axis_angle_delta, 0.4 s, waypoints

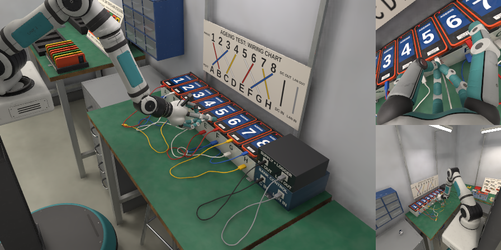R 660 -284 108, 85 -8 -52, -53 -15 -84, 1, tips 0 -7 143, 90 -29 145, 7 6 144, -7 6 144, -89 -29 145. Base. Camera 35 -1236 861, 43 71 -57, 85 -52 -1

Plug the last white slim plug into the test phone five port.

position: -0.1 0.0 0.0; rotation: 0.64 0.77 0.02 0.4; gripper: 0.6; thumb: 0.0 -0.5 0.3; index: 2.3 -0.8 -1.6; middle: 0.0 0.4 0.2; ring: 0.0 0.4 0.2; little: -2.3 -0.7 -1.6
base: 0.0 0.0 0.0
